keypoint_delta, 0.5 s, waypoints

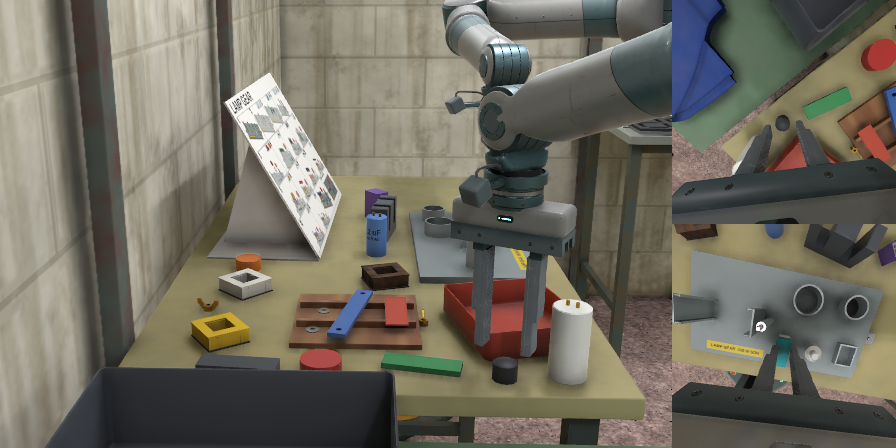R 281 399 1364, 0 100 -1, 0 1 100, 22. L 196 403 866, 0 100 0, -85 0 53, 45. Base. Camera 454, 0 29 96, 100 0 0

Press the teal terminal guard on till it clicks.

R503522493499500525501499481 L501500499500500500500500500 B500500500
